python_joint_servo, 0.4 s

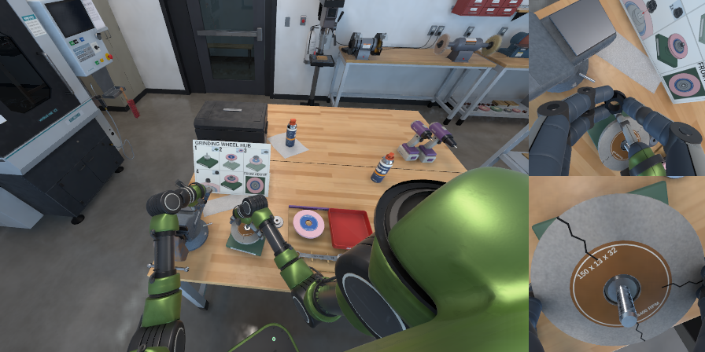R joints -1 3 96 19 -70 145, 529 -183 990, -7 -5 -100, -83 -56 8, 126, tips 0 -84 139, 12 86 139, -12 85 139. L joints -20 19 97 35 -67 123, 642 -52 1166, 38 -19 -91, 27 -91 30, 10, tips 0 14 144, 12 -12 146, -12 -13 147. Torso joints 831. Base. Camera 104 -39 1836, 59 -33 -74, -49 -87 0
right.servo_j([-0.022, 0.058, 1.680, 0.340, -1.218, 2.537])
right.gripper.move(0.126)
right.move_thumb(0.000, -0.084, 0.139)
right.move_index(0.012, 0.086, 0.139)
right.move_middle(-0.012, 0.085, 0.139)
left.servo_j([-0.350, 0.339, 1.687, 0.613, -1.163, 2.153])
left.gripper.move(0.010)
left.move_thumb(0.000, 0.014, 0.144)
left.move_index(0.012, -0.012, 0.146)
left.move_middle(-0.012, -0.013, 0.147)
torso.move(0.831)
base.move(0.000, 0.000, 0.000)

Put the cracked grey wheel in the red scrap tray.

right.servo_j([-0.020, 0.056, 1.689, 0.341, -1.225, 2.537])
right.move_thumb(0.000, -0.059, 0.148)
right.move_index(0.012, 0.061, 0.148)
right.move_middle(-0.012, 0.061, 0.148)
left.servo_j([-0.351, 0.339, 1.688, 0.612, -1.163, 2.154])
left.gripper.move(0.000)
left.move_thumb(0.000, 0.007, 0.142)
left.move_index(0.012, -0.005, 0.143)
left.move_middle(-0.012, -0.004, 0.143)
